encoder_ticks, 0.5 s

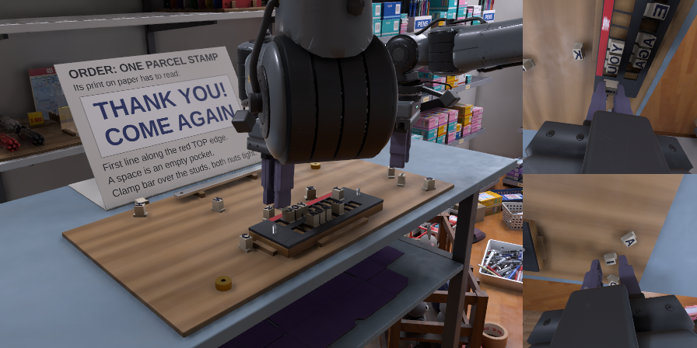R joints -34 -3 7 119 -14 -84 -13, 230 -261 865, 0 0 -100, 31 -95 0, 28. L joints -13 9 -34 108 -27 -98 -30, 251 70 877, -4 10 -99, -100 3 4, 15. Torso joints 595. Base. Camera -245 574 1177, 68 -65 -34, -70 -72 -3
1662,2009,2131,3397,1892,1088,1905,28,1903,2149,1658,3274,1741,930,1711,15,595,0,0,2048

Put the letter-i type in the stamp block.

1672,2040,2111,3329,1890,1145,1904,28,1922,2163,1635,3227,1747,972,1733,0,595,0,0,2048
